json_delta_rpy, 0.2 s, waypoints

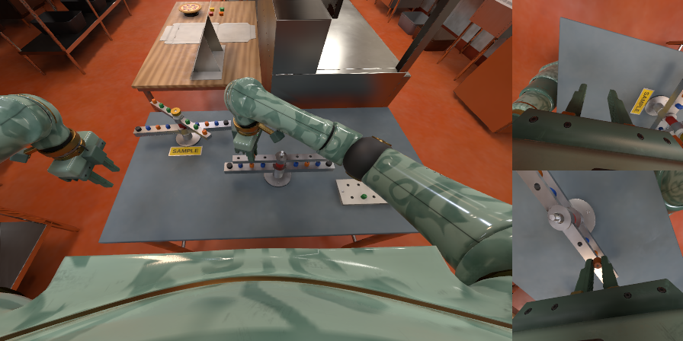R 431 1 160, -1 -7 -100, -94 34 -1, 15. L 351 396 187, 0 -2 -100, 100 1 0, 39. Base. Camera 102 -1 616, 51 -1 -86, -3 -100 0

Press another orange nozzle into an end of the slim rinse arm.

{"right": {"position": {"x": 12.5, "y": 40.0, "z": 1.0}, "rotation": {"roll": -0.1, "pitch": -0.5, "yaw": 0.0}, "grip": 0.00}, "left": {"position": {"x": -0.2, "y": -0.1, "z": 0.2}, "rotation": {"roll": -0.1, "pitch": 0.0, "yaw": 0.0}}}
